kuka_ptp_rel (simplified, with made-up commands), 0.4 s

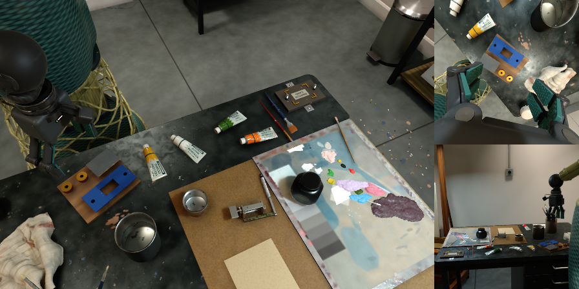R joints 144 13 50 113 -41 -59 25, 579 59 883, -2 -2 -100, 65 -76 0, 95. Torso joints 395. Base. Camera 1025 171 1430, -50 25 -83, 43 90 1

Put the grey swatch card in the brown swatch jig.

PTP_REL {A1 -3.36, A2 0.89, A3 3.16, A4 1.72, A5 -5.00, A6 -0.66, A7 -11.33}
GRIP(75.9)
SET_torso({t1 1.0})
